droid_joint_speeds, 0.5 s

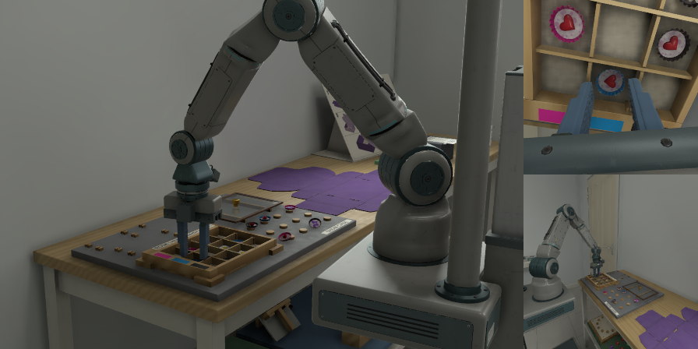R joints -40 33 -27 119 26 34 75, 476 136 854, 0 0 -100, -99 -17 0, 34. Torso joints 497. Base. Camera -314 1274 1374, 47 -85 -25, -87 -48 0

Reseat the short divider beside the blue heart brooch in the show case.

[0.08, -0.11, -0.06, 0.04, -0.07, 0.06, -0.08, 0.65, 0.000, 0.000, 0.000, 0.000]
